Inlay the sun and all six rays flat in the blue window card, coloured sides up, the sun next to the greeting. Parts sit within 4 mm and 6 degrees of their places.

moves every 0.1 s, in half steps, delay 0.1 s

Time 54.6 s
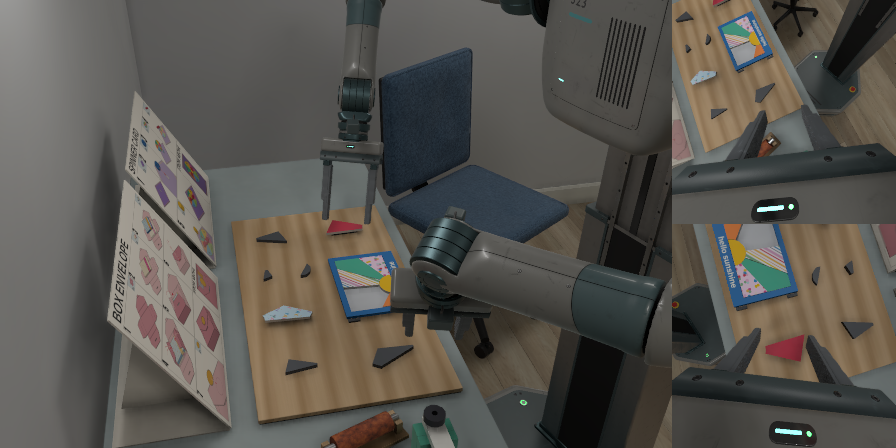C532 R504702573491590458402500522081e524581660 L535672451505586550599500490061e604605373

hold
hold
hold
hold
R504506499
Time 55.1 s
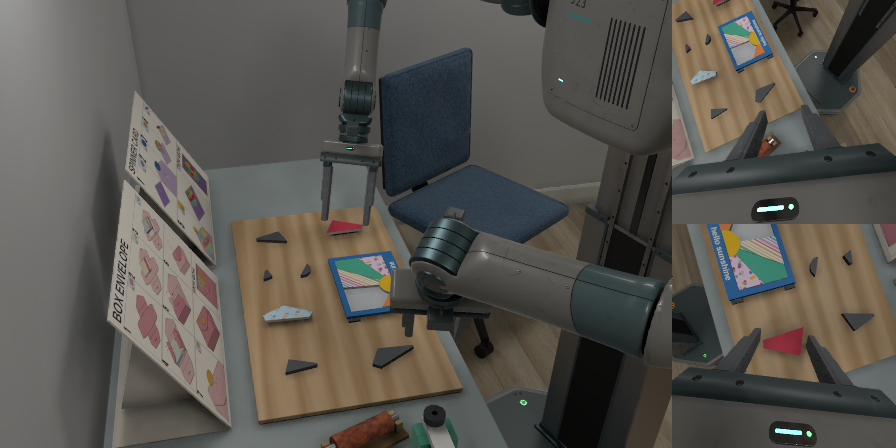C532 R503704575490590458403500523081e525581661 L535672451505586550599500490061e604605373

R505514497
R505518497498500500500
R502516499
R502512499
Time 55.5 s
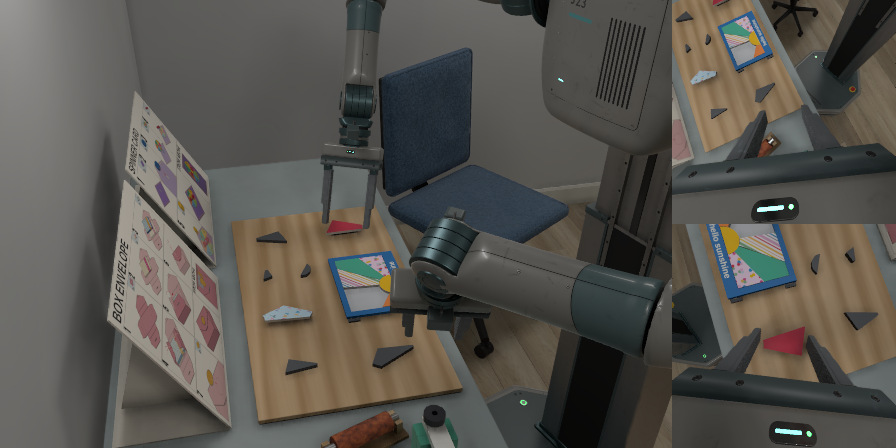C532 R504706575490590457403500523081e524582660 L535672450505586550599500490061e604605373

R502506499500500500500
hold
hold
hold
R502498500500500500490
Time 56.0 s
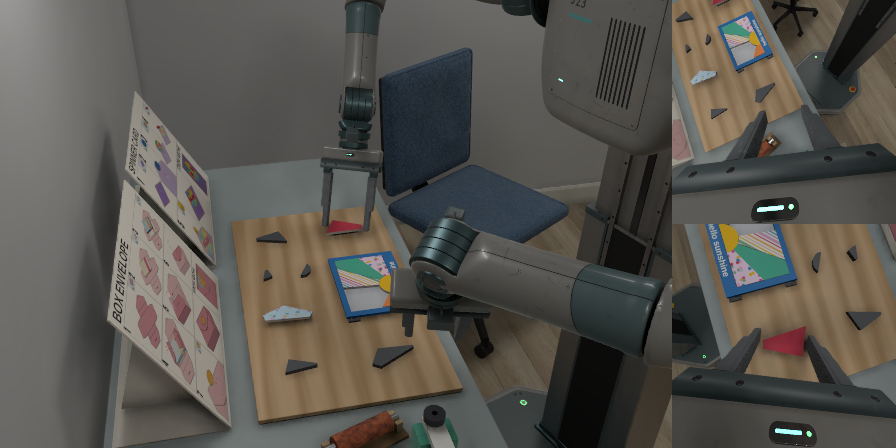C532 R503707575490590457403500523081e523583659 L535672451505586550599500490061e604605373

hold
hold
hold
hold
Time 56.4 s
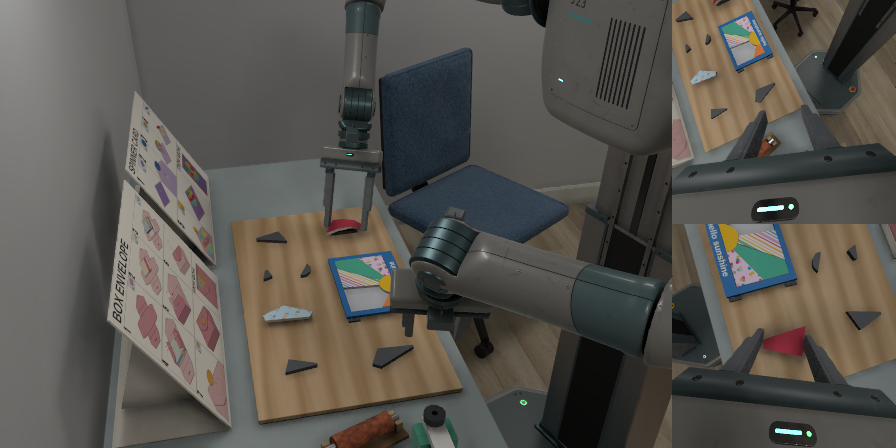C532 R503707575490590457403500523071e523583659 L535672450505586550599500490061e604605373

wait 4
R504498499
R505498497
hold
hold
hold
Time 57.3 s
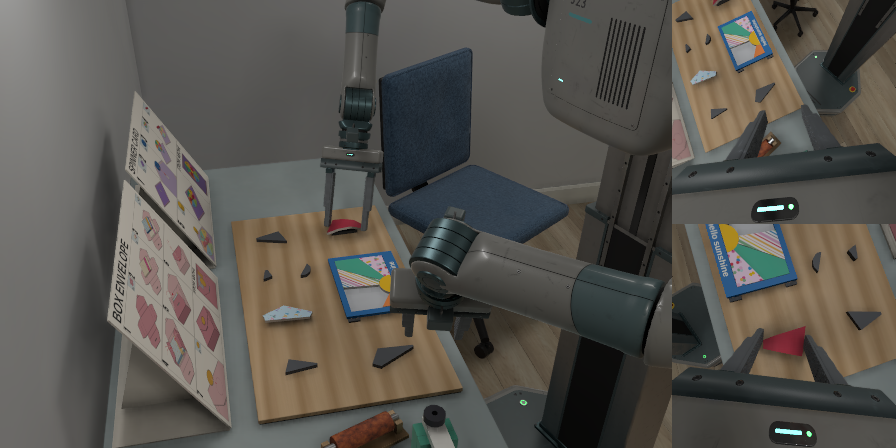C532 R504707575490590457403500523071e523583659 L535672451505586550599500490061e604605373

R503488497
R504478491500498500500
R507462471500494500500
R512454445500488500500
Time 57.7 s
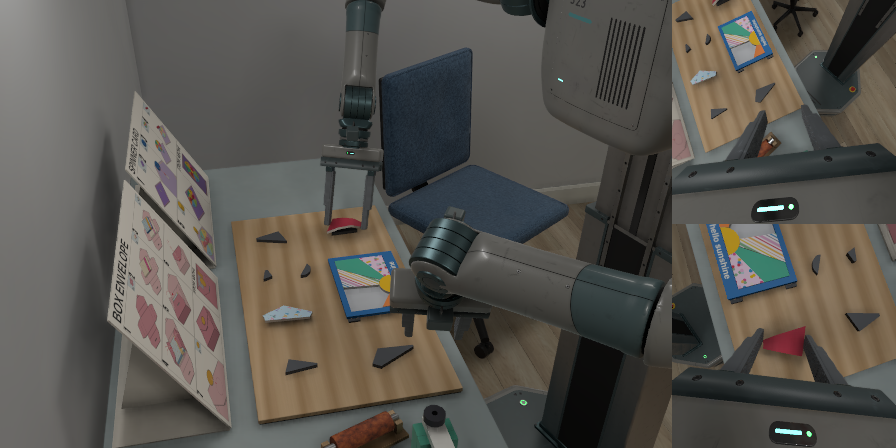C532 R504706574490590457403500523071e523583660 L535672451505586550599500490061e604605373

R514454413500482500500
R518462389500476500500e437520449
R520472375500474500500e417524429
R521482369500472500500e407530412
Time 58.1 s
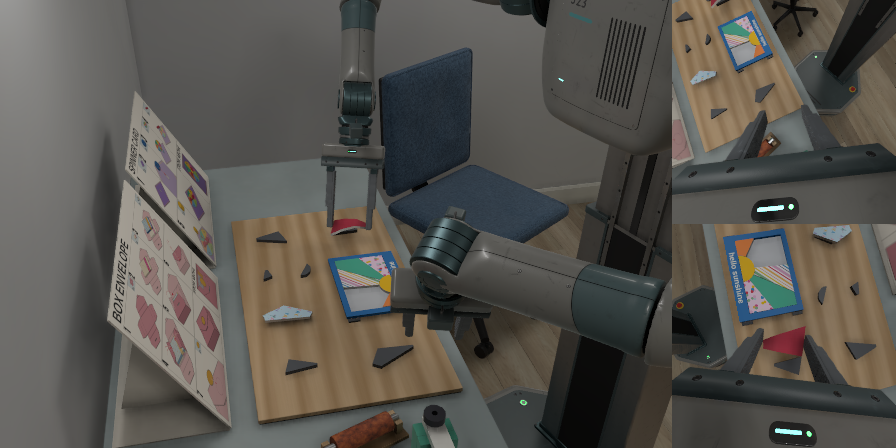C532 R506699561495590456401501513071e519584657 L535672451505586550599500490061e604605373

R522490367500472500500
R522498365500472498500
R522504367500472498500
R523512370500472500500
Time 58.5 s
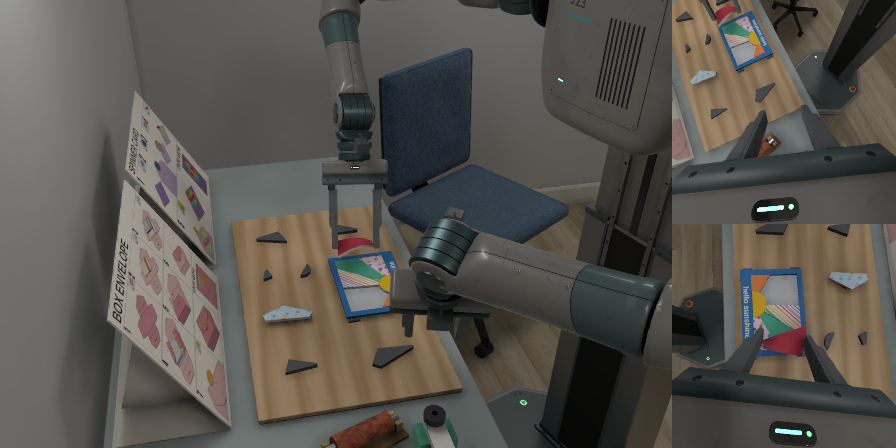C532 R509698539502590456400501497071e505589642 L535672450505586550599500490061e604605373

R522520382500474500500e427538374
R520528398500478500500
R515528427500484500500
R509526457
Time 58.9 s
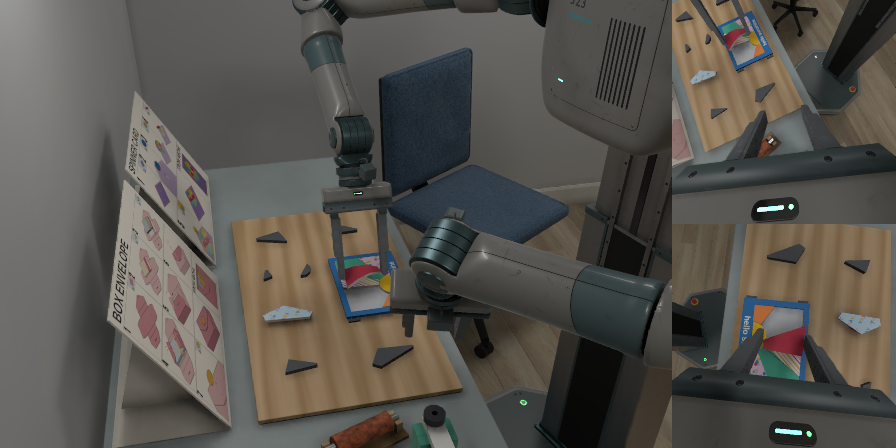C532 R512701521509590458401501483071e493596623 L535672450505586550599500490061e604604373

R505518481
hold
hold
hold
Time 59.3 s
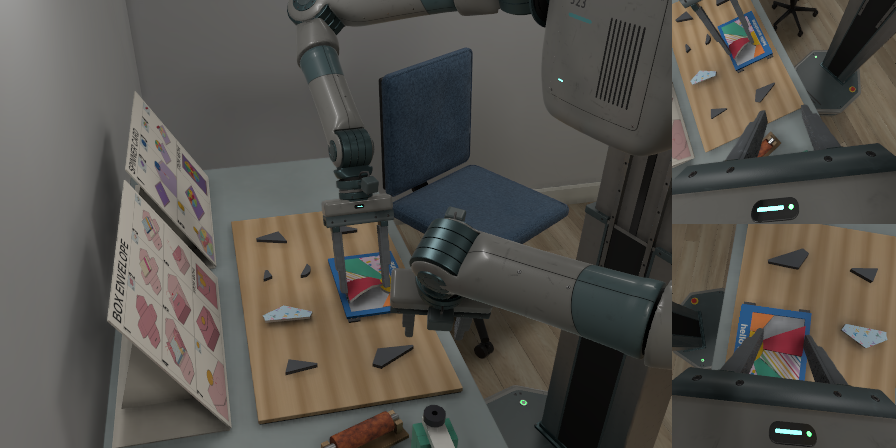C532 R513705517510590458402502481071e490599616 L535672450505586550599500490061e604604373

R502498499500498500500
hold
hold
hold
R501500502
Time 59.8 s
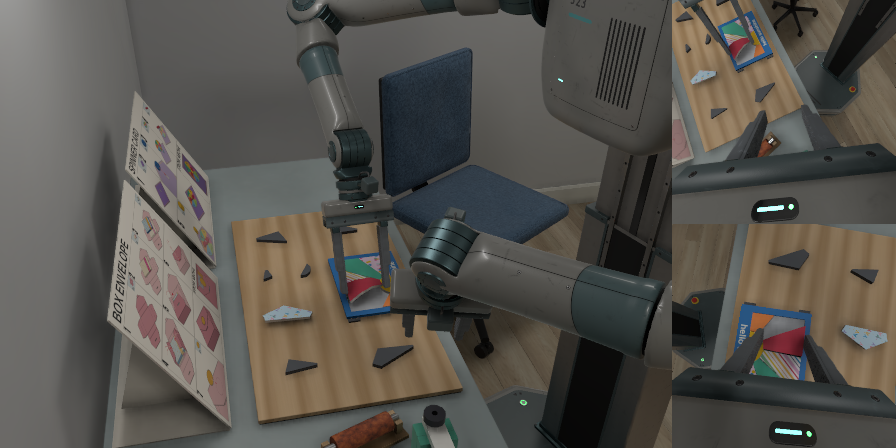C532 R513705517510590458402502480071e490599616 L535672450505586550599500490061e604604373

R501504504
R501506504
R501508502
hold
R502502499
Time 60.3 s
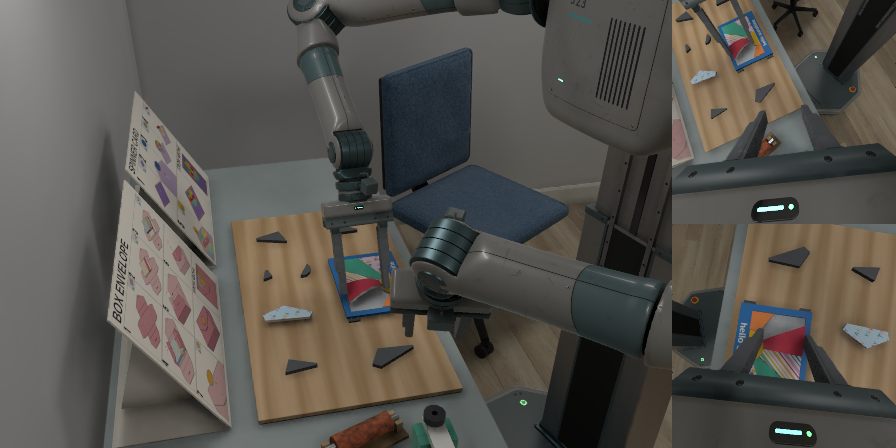C532 R513706517510590458402502480071e490599616 L535672450505586550599500490061e604604373

R502500499
R502500499498500500505
hold
hold
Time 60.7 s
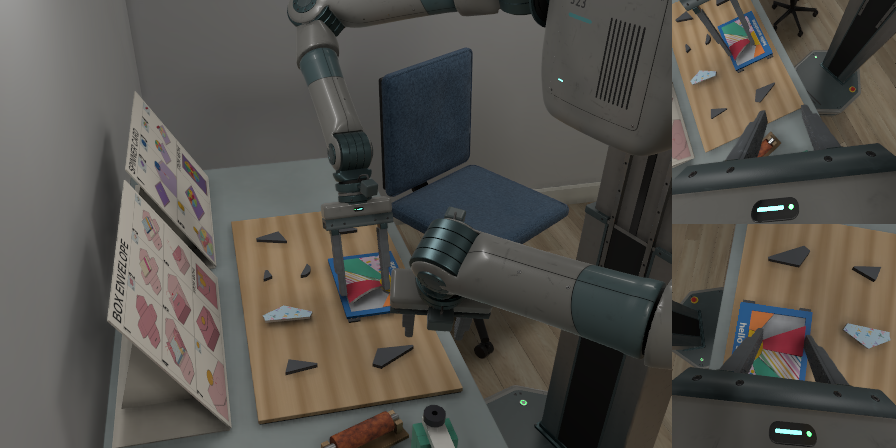C532 R513706517510590458402502480076e490599616 L535672450505586550599500490061e604604373

hold
hold
R500488500
R495474497
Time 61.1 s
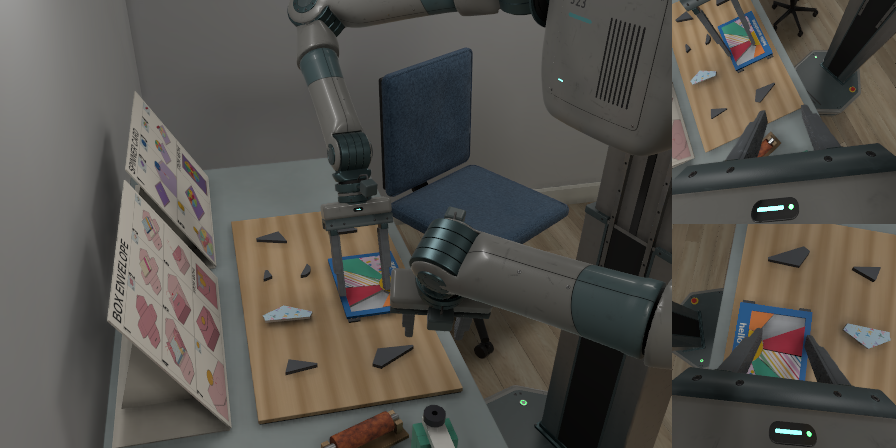C532 R513706517510590457402502480076e491599616 L535672450505586550599500490061e604604373

R474456487501502502500
R451446475503504503525e476452473
R419452461508506502500
R395464450510506502500
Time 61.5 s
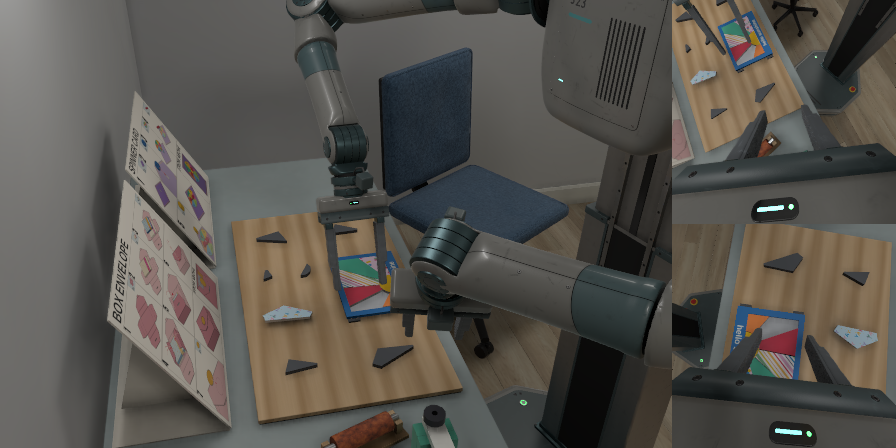C532 R509701516509590457402501481090e489596616 L535672450505586550599500490061e604604373

R380482444510508502500
R376498443509508504500e468478415
R383516447507508504500e472490414
R400528454507506504500
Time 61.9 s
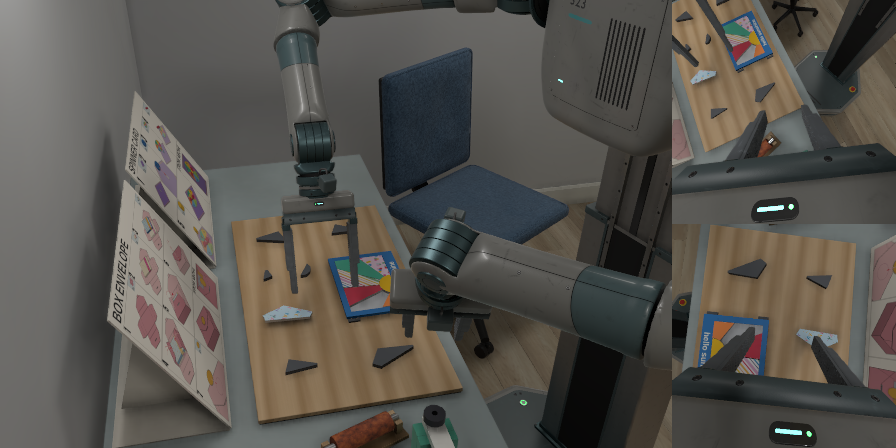C532 R491697507507592462401501485101e484589605 L535672450505586550599500490061e604605373

R430534467505506503500
R457532481
R481522493
R492510498
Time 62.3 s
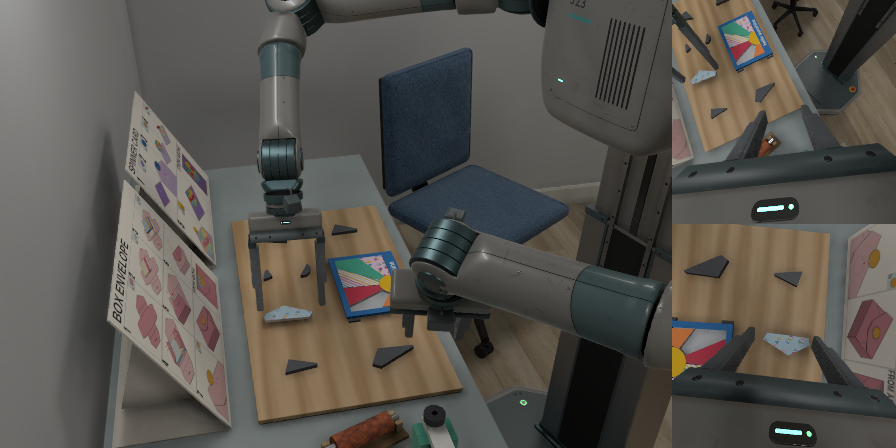C532 R478703501505594465401501488101e481590594 L535672450505586550599500490061e604604373

hold
hold
hold
R502506500
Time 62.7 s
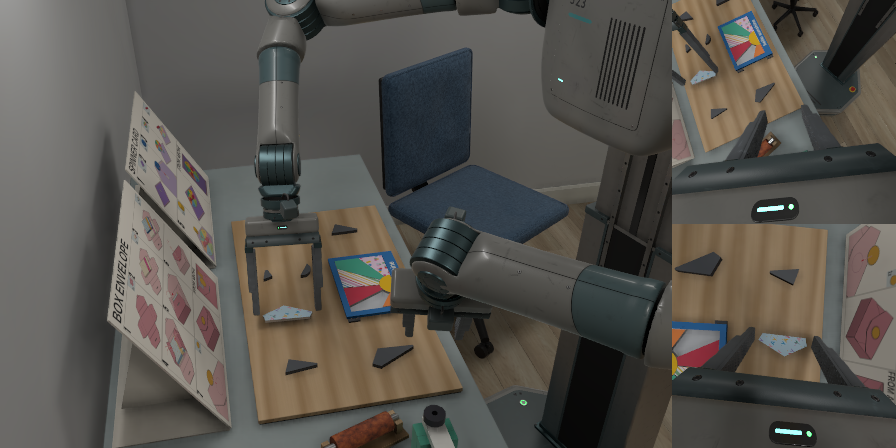C532 R476704500504594465401500488101e481591593 L535672450505586550599500490061e604604373

R501514502
R501518502
R501516502
R502510500
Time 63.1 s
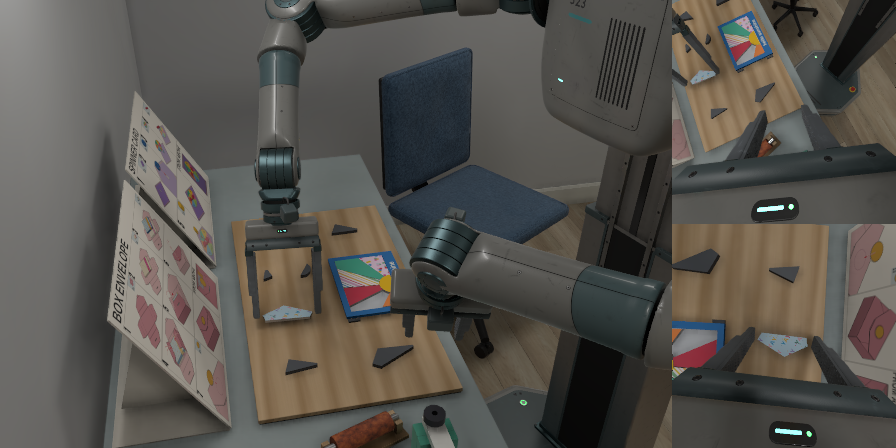C532 R476706501504594465401500488101e481592593 L535672450505586550599500490061e604604373

R504506501
hold
hold
hold
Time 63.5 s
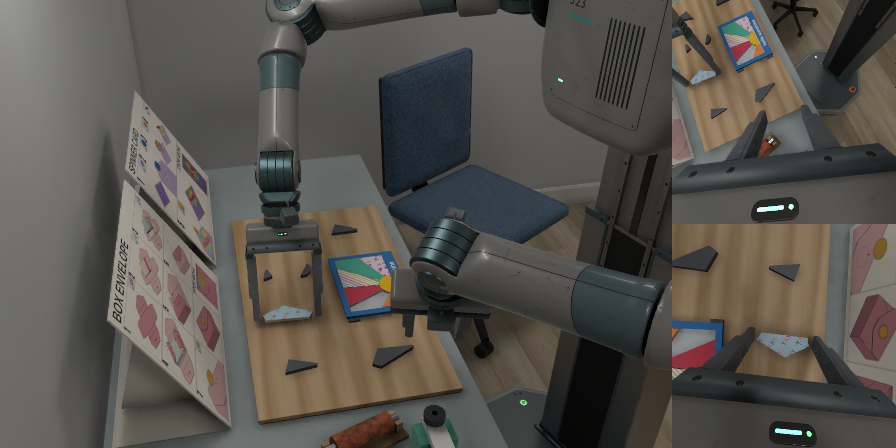C532 R476708501504594465401500488101e481593592 L535672450505586550599500490061e604604373

R502498500500500500489
hold
hold
hold
hold
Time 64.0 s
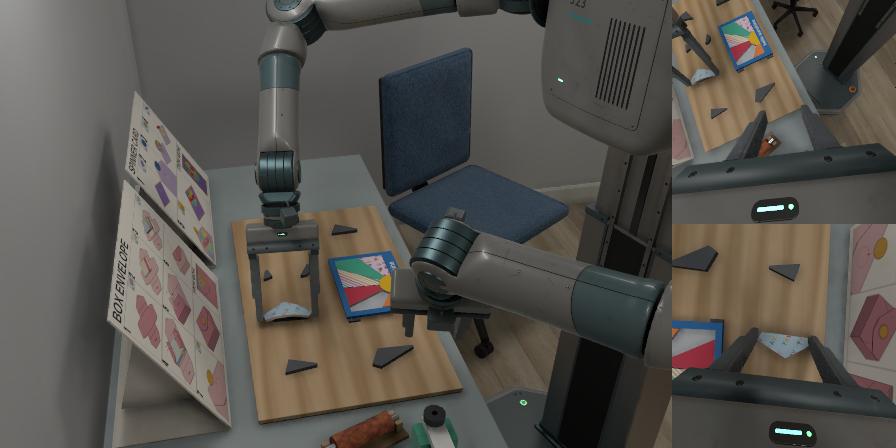C532 R476708501504594465401500488090e481593592 L535672450505586550599500490061e604604373

hold
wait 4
R503488503500504500500
R506478501500508500500
R512470503500518500500
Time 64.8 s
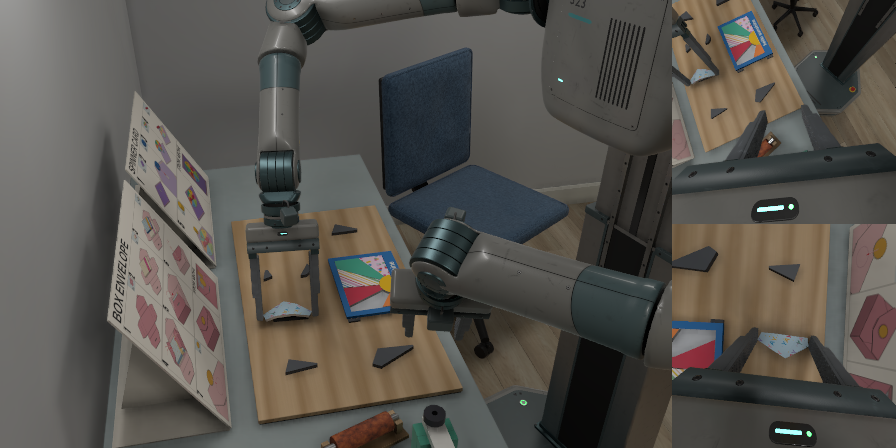C532 R476707501504594465401500489090e481593593 L535672450505586550599500490061e604604373

R515468504500528502500
R519470505500540502500
R521472505500546500500
R523478506500550500500e508516518
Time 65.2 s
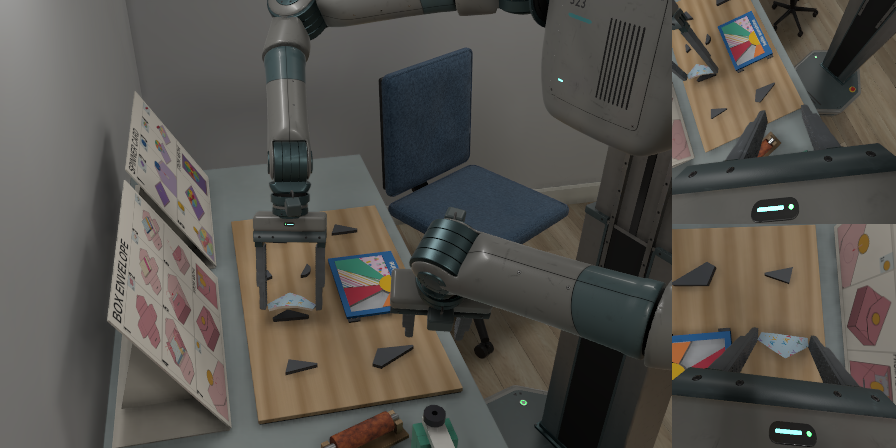C532 R478702501498594465400499505090e482592596 L535672450505586550599500490061e604604373

R523482506500552500500e509524515
R525486508500552500500e508526508
R525486506500552502500e509530506
R525488506500552502500e508532500
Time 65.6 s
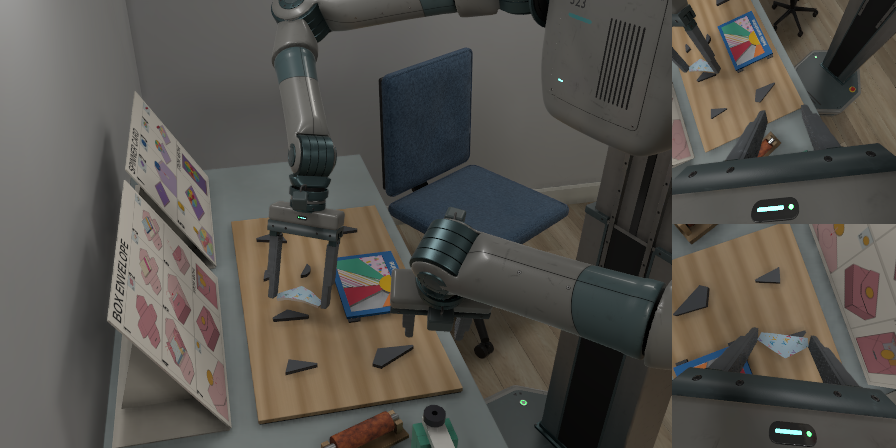C532 R482700502488594467406500533090e483596599 L535672450505586550599500490061e604604373

R525490508500552500500e507534496
R525492508500552500500e506534491
R525492508500552500500e505534487
R525494508500552502500e504532483
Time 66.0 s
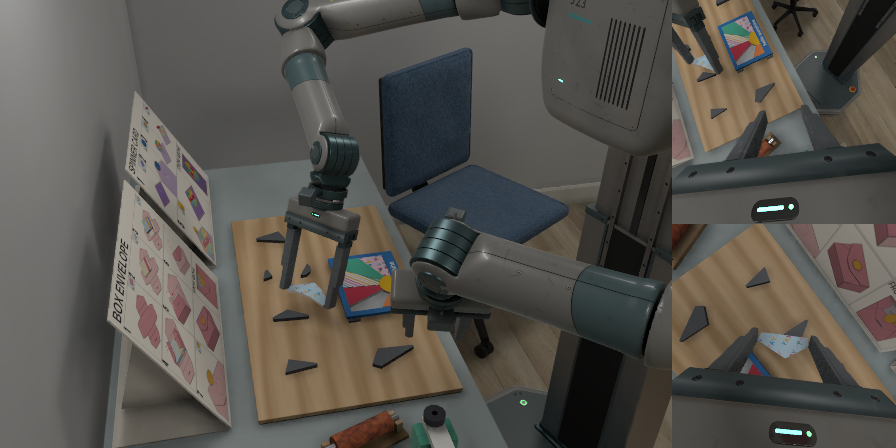C532 R486698504479594472419499559090e485601600 L535672450505586550599500490061e604605373

R527494509500552502500
R526496511500552502500
R527496509500552500500
R526496511500552500500
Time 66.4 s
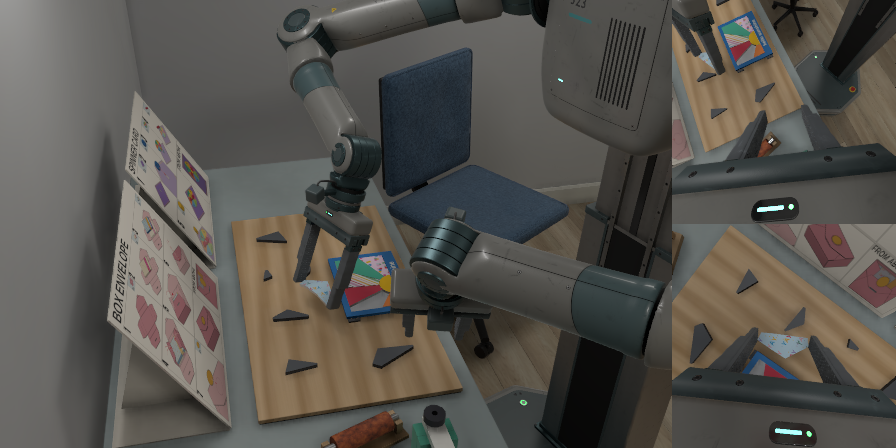C532 R489698505471593479440499580090e486606597 L535672450505586550599500490061e604604373

R526496511500550500500
R528498511500550500500e507534465
R528498511500552500500e506532462
R529500509500552500500
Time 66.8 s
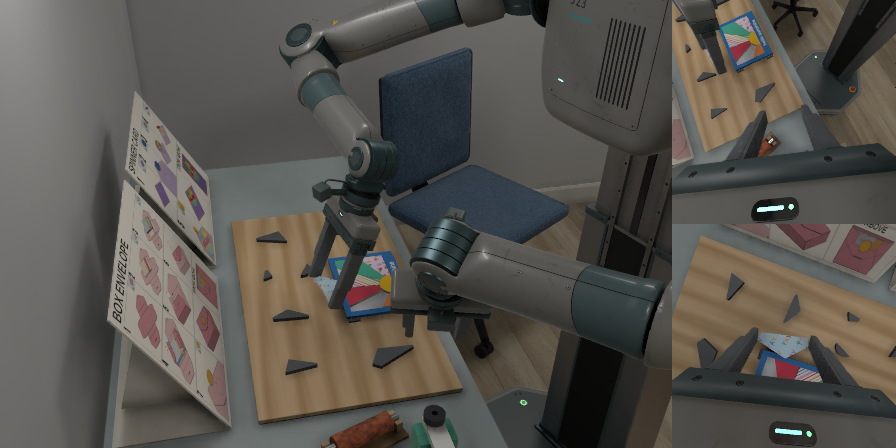C532 R493697507467594488465499594090e487612593 L535672450505586550599500490061e604604373

R529500509500552500500
R528500511502550500500
R528500511501550502500
R528502511501552502500
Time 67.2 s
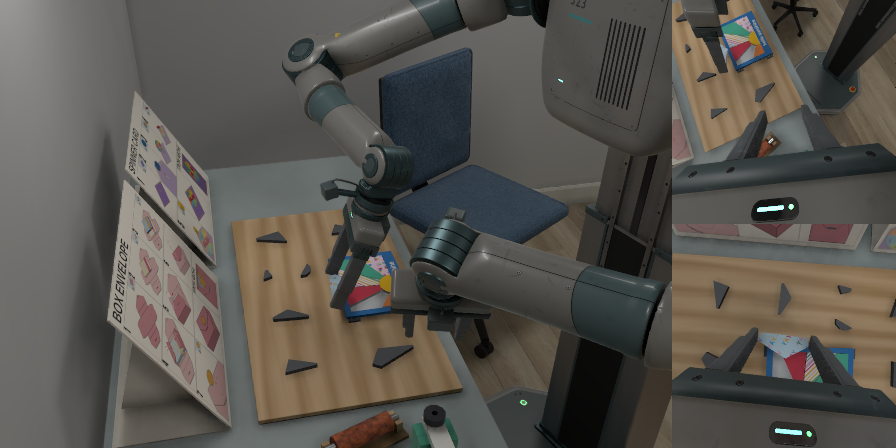C532 R498698508465594498493499600090e489618587 L535672450505586550599500490061e604605373

R530502512500552500500
R530504512500552500500e514532469
R530504512500552500500e505516464
R530504512502552500500e500506461
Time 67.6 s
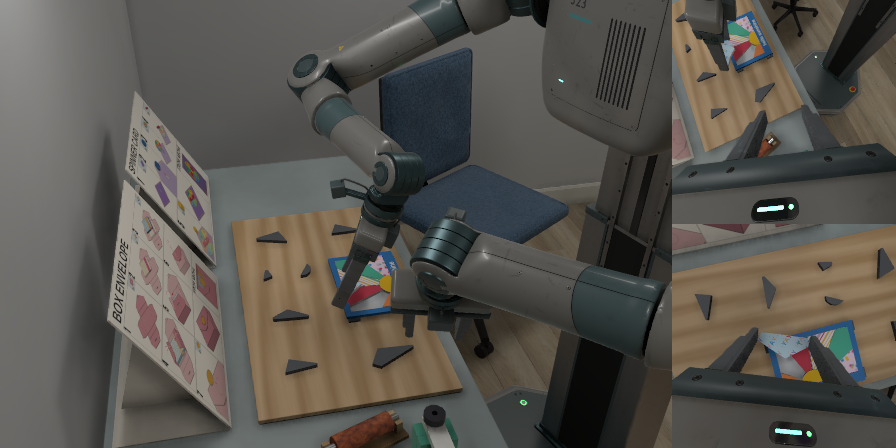C532 R502698510466594508522499598090e491624582 L535672450505586550599500490061e604604373

R530504512502550500500e503510464
R530506512502550500500e509520471
R532508510500550500500
R532510510500552500500
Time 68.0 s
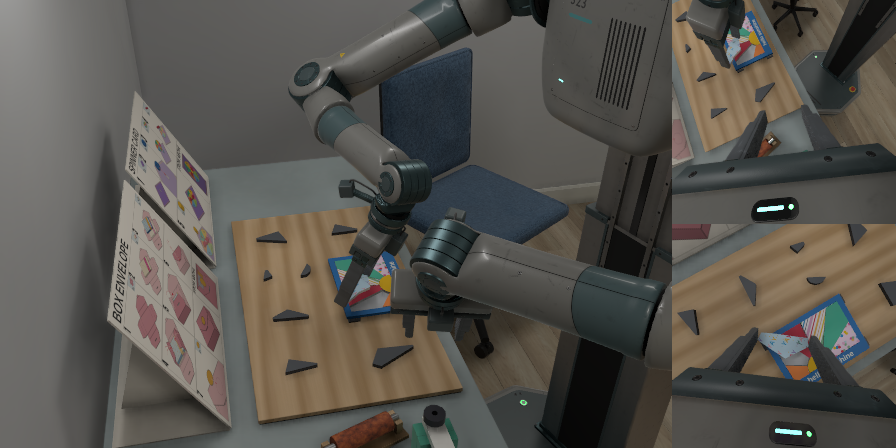C532 R507699512469593518549499587090e492626577 L535672450505586550599500490061e604604373

R530512510500552500500
R530514510500548500500
R527516509500544500500
R521518507500532502500
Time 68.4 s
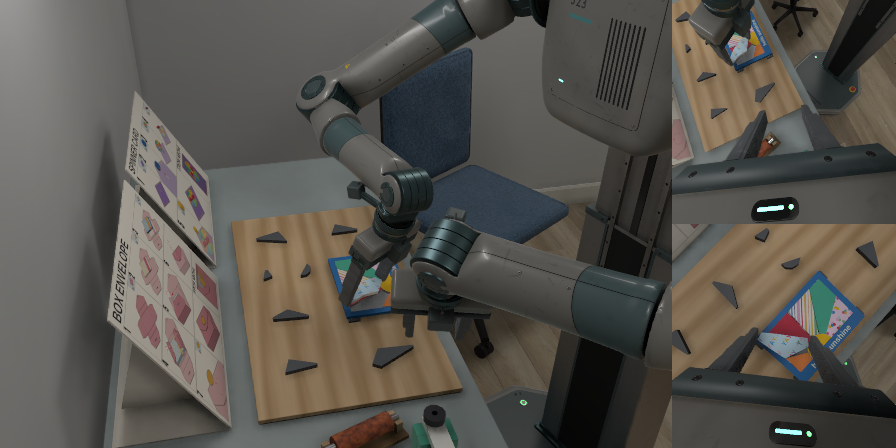C532 R511702513476594526571499570090e496632574 L535672450505586550599500490061e604604373

R515518506500522502500
R509514504500512500500
R505506503500506500500
hold
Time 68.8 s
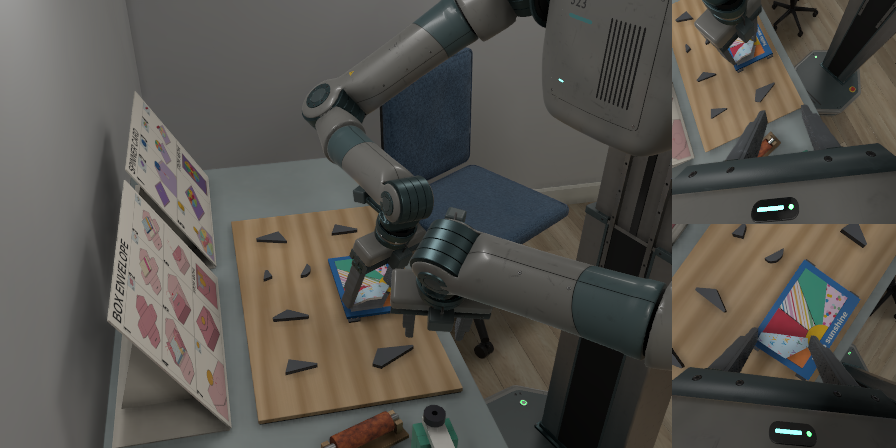C532 R514704514479593529580499560090e498636574 L535672450505586550599500490061e604604373

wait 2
R500502500
R500506500
R500510500
R502508500
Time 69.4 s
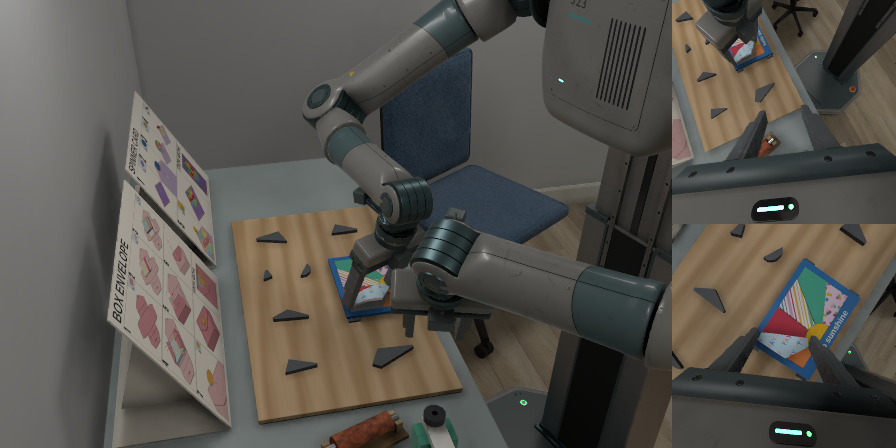C532 R514705514479593529580499560090e499637574 L535672450505586550599500490061e604604373

R502506500
hold
hold
R500500502500500500505
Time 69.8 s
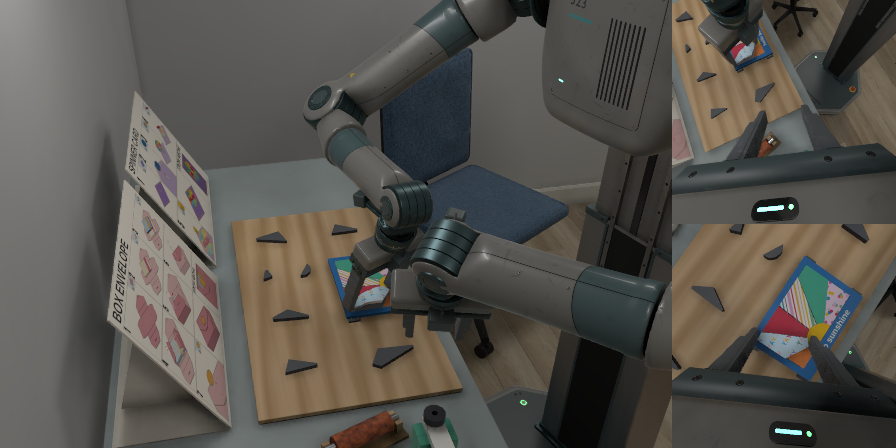C532 R514706514479593529580499560090e499637574 L535672450505586550599500490061e604604373

hold
hold
hold
R502498500
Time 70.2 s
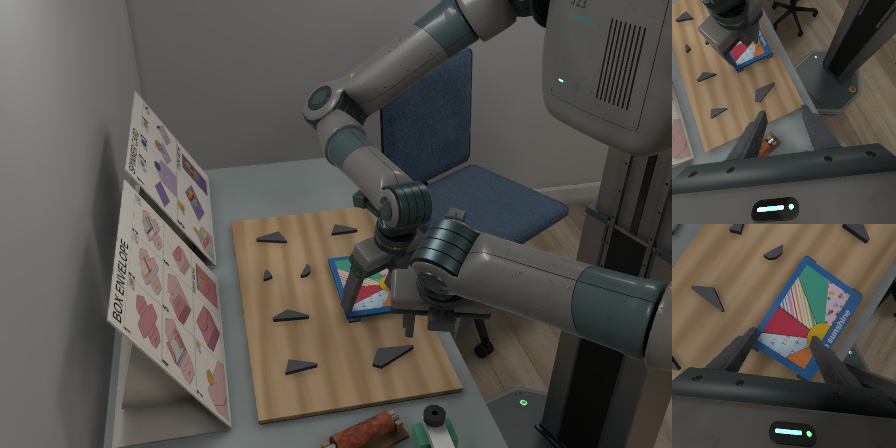C532 R514706514480593529580499560095e499637574 L535672450505586550599500490061e604604373

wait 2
R501492502
R501484502
R501482502
R503484503500500502460
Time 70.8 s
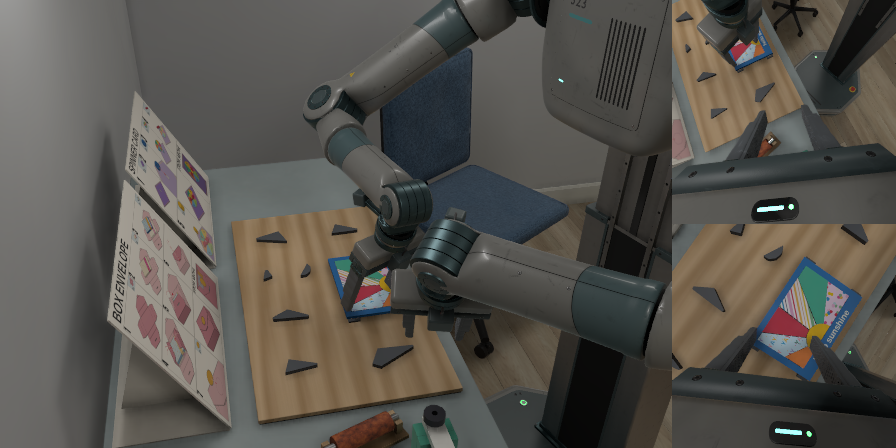C532 R514705514479593529580499560095e499637574 L535672450505586550599500490061e604604373

R503490503500500502460
R503494503500500502461
R501500502
R501506502
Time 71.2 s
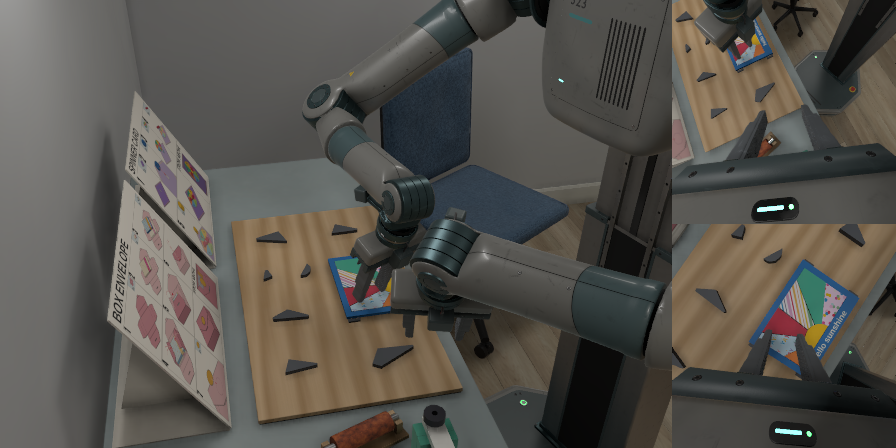C532 R514704514479593529580500560042e499636574 L535672450505586550599500490061e604604373

R501510502
R501512502
R502512500
R502510500
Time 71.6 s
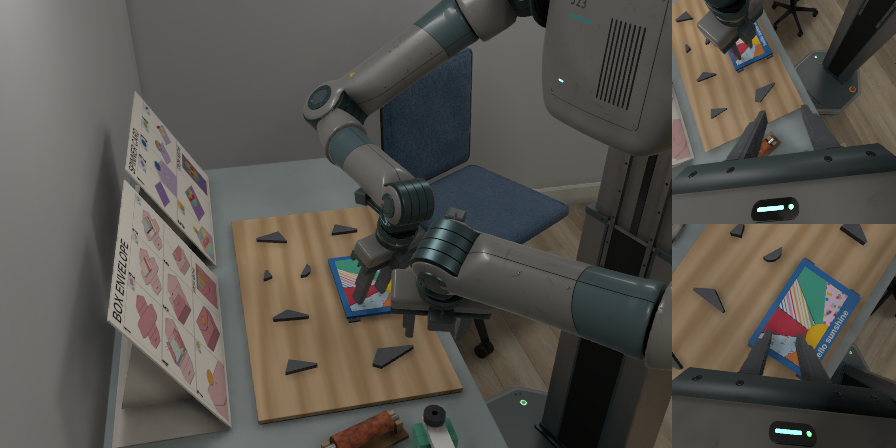C532 R514705514479593529580500560042e499637574 L535672450505586550599500490061e604604373

R502508500
hold
R501502502
hold
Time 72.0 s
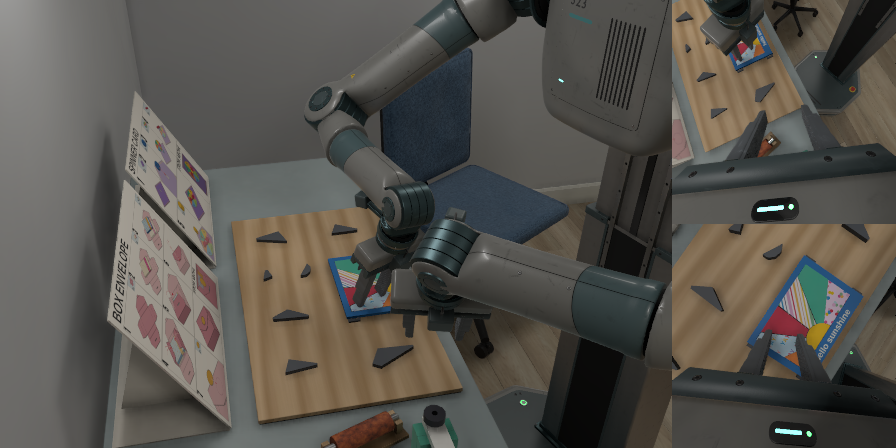C532 R514707514479593529580500560042e499638574 L535672450505586550599500490061e604604373

hold
R503488503
R505474503e490486498
R515446504
R528424505500500500540
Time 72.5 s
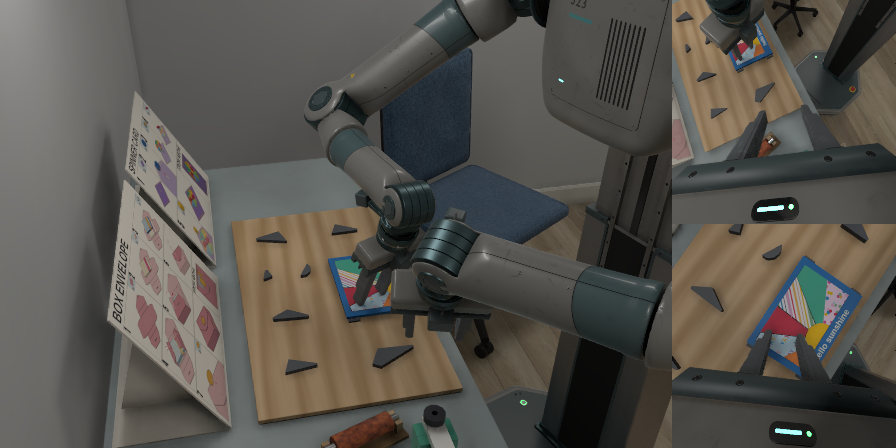C532 R514706514479593529580500560042e499637574 L535672450505586550599500490061e604604373

R531424506499498498540e478472488
R523446506499498498540
R511472505500500498540
R505490505502500500530
